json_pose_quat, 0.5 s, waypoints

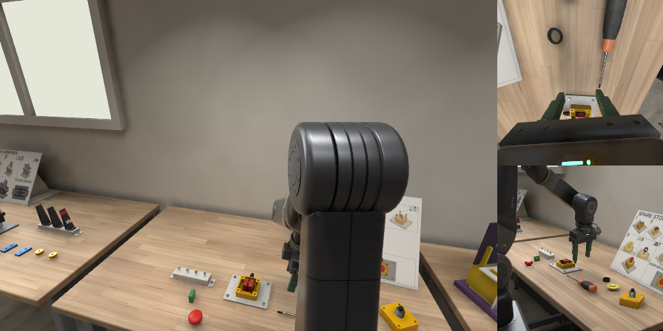R 448 153 92, 1 17 -99, -95 -31 -6, 60. Base. Camera -85 41 639, 85 40 -34, 43 -90 0
{"arm": {"position": [0.448, 0.153, 0.092], "rotation": [0.071, -0.807, 0.584, 0.047], "gripper": 0.060}, "base": [0.000, 0.000, 0.000]}

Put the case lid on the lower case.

{"arm": {"position": [0.478, 0.012, 0.093], "rotation": [0.011, -0.856, 0.514, -0.050], "gripper": 0.075}}
